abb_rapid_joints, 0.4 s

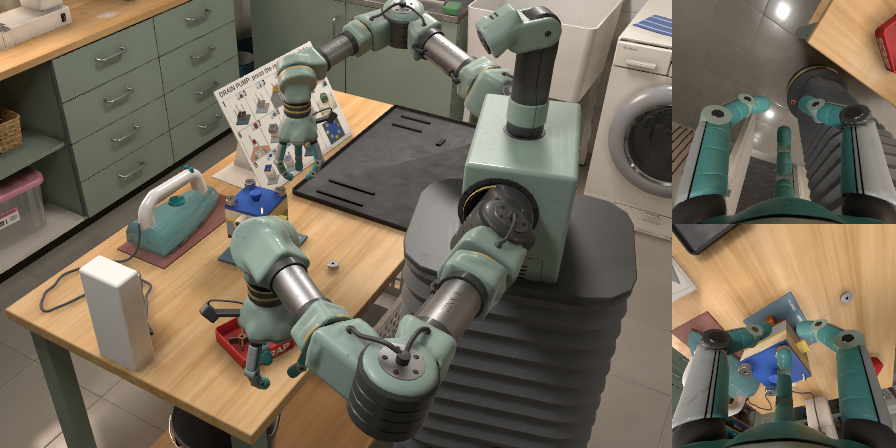R joints 110 41 -116 100 -104 90 98, 510 -232 187, 1 0 -100, -33 94 -1, 32, tips 0 -24 146, 21 12 146, -21 13 146. L joints 116 82 -105 127 -121 119 -40, 335 402 225, 0 0 -100, 71 -70 0, 37, tips 0 27 146, 23 -13 146, -23 -13 146. Torso joints 434. Base. Camera 15 1153 1060, 23 -79 -57, -96 -28 0
T_ROB_R: MoveAbsJ [110.1,40.7,-115.7,99.9,-104.0,89.9,98.2], vmax, fine, tool0;
T_ROB_R: g_MoveTo 32.4;
T_ROB_R: Set_thumb [0.0,-24.0,146.3];
T_ROB_R: Set_index [21.1,12.4,146.3];
T_ROB_R: Set_middle [-20.7,12.5,146.2];
T_ROB_L: MoveAbsJ [116.3,82.0,-105.2,126.7,-121.2,119.0,-40.0], vmax, fine, tool0;
T_ROB_L: g_MoveTo 37.4;
T_ROB_L: Set_thumb [0.0,26.9,146.2];
T_ROB_L: Set_index [23.0,-13.1,146.3];
T_ROB_L: Set_middle [-23.3,-13.3,146.5];
Set_torso [433.6];
Set_base [0.0,0.0,0.0];

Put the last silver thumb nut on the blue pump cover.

T_ROB_R: MoveAbsJ [104.9,39.0,-121.3,116.7,-110.9,76.8,65.7], vmax, fine, tool0;
T_ROB_R: g_MoveTo 32.1;
T_ROB_R: Set_thumb [0.0,-24.6,146.3];
T_ROB_R: Set_index [21.2,12.6,146.3];
T_ROB_R: Set_middle [-20.8,12.5,146.2];
T_ROB_L: Set_thumb [0.0,26.3,146.2];
T_ROB_L: Set_index [23.0,-13.2,146.2];
T_ROB_L: Set_middle [-23.3,-12.7,146.4];
Set_base [0.0,-0.1,0.0];
